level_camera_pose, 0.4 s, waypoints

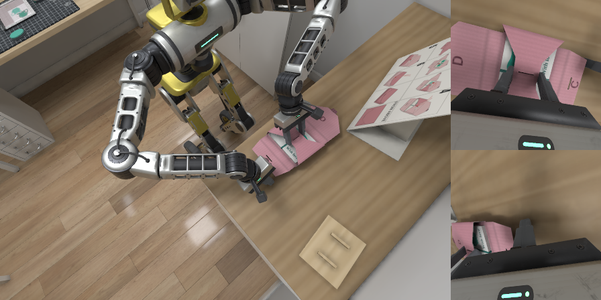R 91 739 189, 52 85 0, -68 42 -60, 0. L 183 696 331, 23 91 -33, -81 0 -58, 49. Base. Camera 759, -7 92 38, 100 8 0
R523685297552585500432542440000 L546674333523591467419500442049 B500500500

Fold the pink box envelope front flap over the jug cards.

R527685301552585500432542440000 L546677333526591469424499435044
